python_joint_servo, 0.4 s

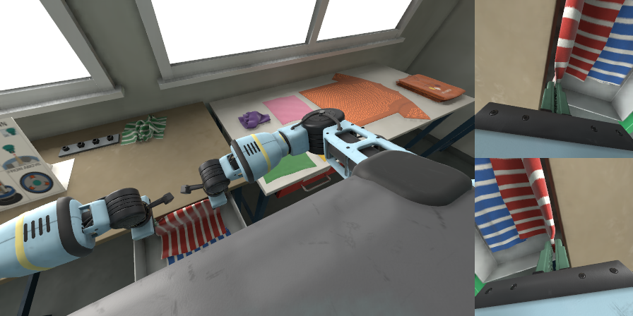R joints 91 26 -103 108 57 -73 1, 421 -64 825, 20 6 -98, 98 -1 20, 7. L joints 88 37 -100 113 55 -80 -9, 424 158 825, 19 8 -98, -98 2 -19, 2. Torso joints 470. Base. Head -25 50. Camera 141 -32 1385, 58 -27 -77, -42 -91 0
right.servo_j([1.588, 0.447, -1.795, 1.888, 0.992, -1.267, 0.010])
right.gripper.move(0.007)
left.servo_j([1.540, 0.645, -1.739, 1.970, 0.952, -1.396, -0.150])
left.gripper.move(0.002)
torso.move(0.470)
base.move(0.000, 0.000, 0.000)
head.move(-0.435, 0.874)

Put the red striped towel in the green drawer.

right.servo_j([1.577, 0.446, -1.800, 1.863, 0.965, -1.244, 0.000])
right.gripper.move(0.005)
left.servo_j([1.529, 0.639, -1.744, 1.946, 0.924, -1.378, -0.154])
left.gripper.move(0.003)
head.move(-0.433, 0.875)
